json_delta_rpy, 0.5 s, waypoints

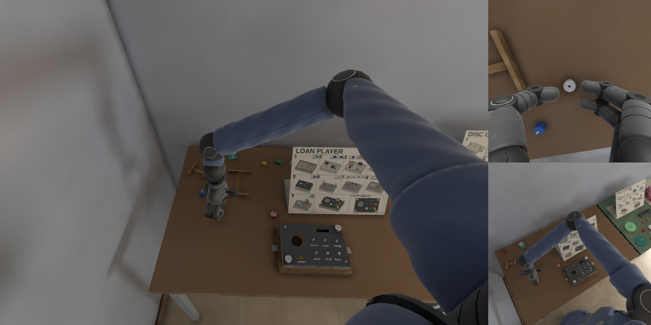R 684 -42 34, 0 0 -100, -85 53 0, 33, tips 0 -28 158, 15 27 160, -15 27 160. Base. Camera 136 -23 923, 66 -15 -74, -23 -97 0

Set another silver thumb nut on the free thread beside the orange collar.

{"arm": {"position": {"x": 0.2, "y": -0.7, "z": -26.8}, "rotation": {"roll": 0.1, "pitch": 0.0, "yaw": 0.7}, "thumb": {"thumb_x": 0.0, "thumb_y": -0.5, "thumb_z": 0.1}, "index": {"index_x": 0.0, "index_y": -0.2, "index_z": -0.6}, "middle": {"middle_x": 0.0, "middle_y": 0.1, "middle_z": -0.1}}}
